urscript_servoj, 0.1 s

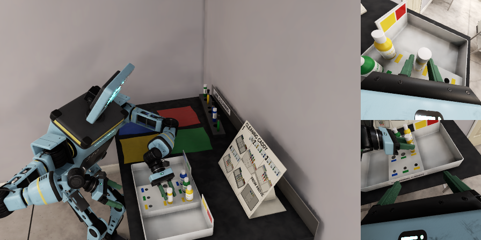R joints 128 87 -83 136 -91 50 -166, 467 -272 153, 61 48 -64, 62 -78 0, 110. L joints 112 10 -82 92 -143 62 -123, 627 -105 83, 69 -43 -58, -53 -85 0, 35. Torso joints 341. Base. Camera 1242 -1085 1216, -42 74 -53, 88 48 -2
servoj([2.2286, 1.5155, -1.4409, 2.3657, -1.5946, 0.8674, -2.8932]) # right
rq_move(0) # right
servoj([1.9609, 0.1768, -1.4299, 1.6055, -2.4920, 1.0884, -2.1399]) # left
rq_move(175) # left
set_torso([0.341])
set_base([0.000, 0.000, 0.0000])

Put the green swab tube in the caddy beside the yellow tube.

servoj([1.9617, 0.1767, -1.4294, 1.6052, -2.4910, 1.0888, -2.1405]) # left
set_base([0.000, 0.000, 0.0002])
